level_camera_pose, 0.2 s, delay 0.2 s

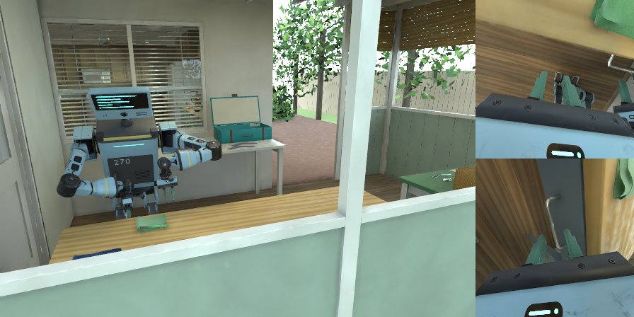R -623 797 1606, 20 80 -57, 25 -60 -76, 36. L -407 693 1687, 9 99 -6, -95 7 -32, 30. Base. Camera 1547, 0 26 96, 100 2 0
R344699651520580443525440424036 L398673672509599494405507468030 B500500500

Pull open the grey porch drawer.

R344700651521579443525439425036
